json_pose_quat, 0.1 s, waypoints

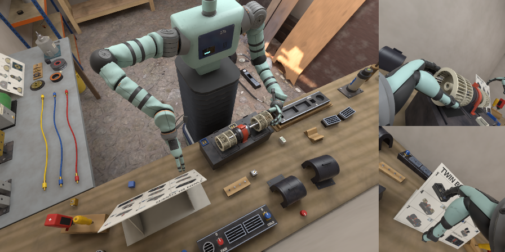R 471 -381 242, 0 1 -100, 98 -17 0, 81, tips 12 -16 100, 18 95 101, 3 96 102. L 428 117 143, 7 -100 -1, -96 -6 -26, 74, tips 13 8 104, 18 -78 106, 3 -79 105. Base. Camera 810 -424 992, -52 16 -84, 41 91 -8
{"right": {"position": [0.471, -0.381, 0.242], "rotation": [0.003, -0.766, -0.643, -0.001], "gripper": 0.081, "thumb": [0.012, -0.016, 0.100], "index": [0.018, 0.095, 0.101], "middle": [0.003, 0.096, 0.102]}, "left": {"position": [0.428, 0.117, 0.143], "rotation": [0.411, 0.451, -0.548, 0.573], "gripper": 0.074, "thumb": [0.013, 0.008, 0.104], "index": [0.018, -0.078, 0.106], "middle": [0.003, -0.079, 0.105]}, "base": [0.000, 0.000, 0.000]}

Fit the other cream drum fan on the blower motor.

{"right": {"rotation": [0.004, -0.766, -0.643, -0.004], "thumb": [0.013, -0.016, 0.100], "middle": [0.003, 0.095, 0.102]}, "left": {"position": [0.429, 0.098, 0.144], "rotation": [0.407, 0.456, -0.549, 0.571], "gripper": 0.058, "thumb": [0.014, -0.019, 0.107], "index": [0.017, -0.061, 0.106], "middle": [0.004, -0.063, 0.103]}}
